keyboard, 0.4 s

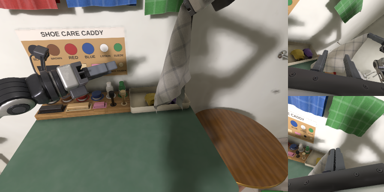R 106 16 381, -11 36 93, 78 -54 31, 2. L -97 170 351, 79 0 61, 49 -59 -64, 44. Base. Head -10 37. Camera 1265, 0 60 80, 100 0 0

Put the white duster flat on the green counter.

R> r1 w7 k4 e6 j15 x2 L> i32 j24
